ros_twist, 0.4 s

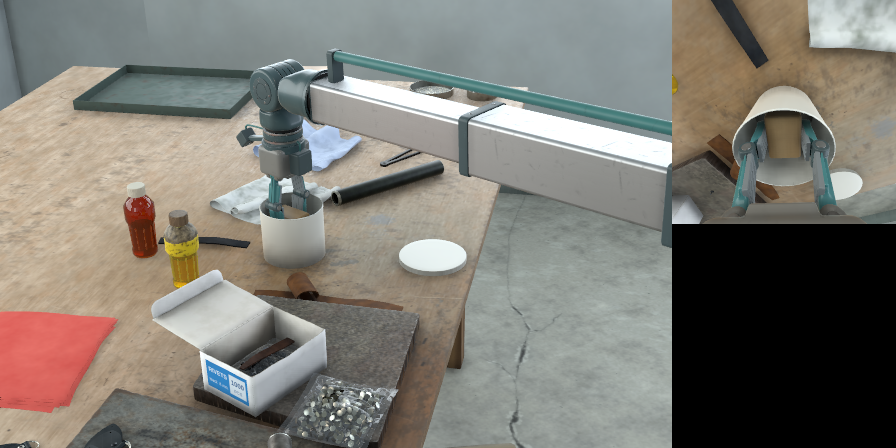R 906 -507 66, 0 0 -100, -45 -89 0, 39. Camera 419 858 780, 25 -86 -45, -96 -26 -4

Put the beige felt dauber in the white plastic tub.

twist: {linear: {x: 0.000, y: 0.000, z: -0.013}, angular: {x: 0.00, y: 0.00, z: 0.00}}
gripper: {position: 0.049}
